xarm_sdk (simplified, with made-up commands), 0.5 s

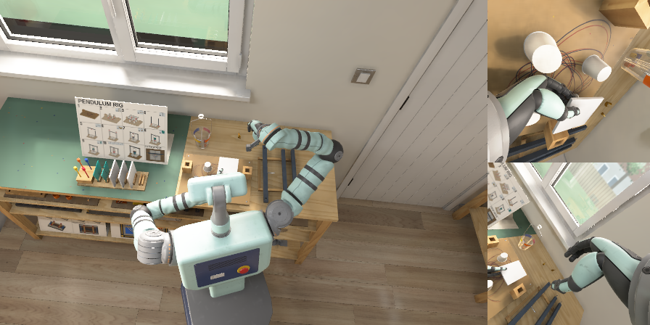R 382 -201 431, 16 0 -99, 99 0 16, 50, tips 13 8 105, 20 70 105, 5 71 106. L 473 -104 58, 75 -65 7, -7 3 100, 5, tips 12 -29 105, 20 -47 105, 5 -45 104. Base. Camera -348 122 1486, 50 -20 -84, -27 -96 7
right.set_servo_cartesian([381.9, -201.3, 431.1, 170.6, 0.0, 90.3])
right.set_gripper_position(530)
right.move_thumb(12.8, 7.5, 104.5)
right.move_index(20.4, 70.1, 105.5)
right.move_middle(5.4, 70.6, 105.5)
left.set_servo_cartesian([473.3, -104.0, 58.1, 85.7, -1.5, 49.1])
left.set_gripper_position(52)
left.move_thumb(12.3, -28.7, 104.9)
left.move_index(20.0, -47.3, 105.0)
left.move_middle(4.6, -45.1, 104.5)
base.move(0.0, 0.0, 0.0)

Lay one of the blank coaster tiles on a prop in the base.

right.set_servo_cartesian([381.7, -201.4, 431.3, 170.6, 0.1, 90.3])
right.set_gripper_position(527)
right.move_thumb(12.8, 6.6, 104.5)
right.move_index(20.4, 70.3, 105.5)
right.move_middle(5.4, 70.7, 105.5)
left.set_servo_cartesian([472.5, -104.0, 58.0, 90.3, -1.6, 49.0])
left.set_gripper_position(192)
left.move_thumb(12.3, -24.7, 103.9)
left.move_index(20.0, -53.3, 105.0)
left.move_middle(5.5, -58.6, 105.5)
base.move(0.0, -0.1, 0.0)
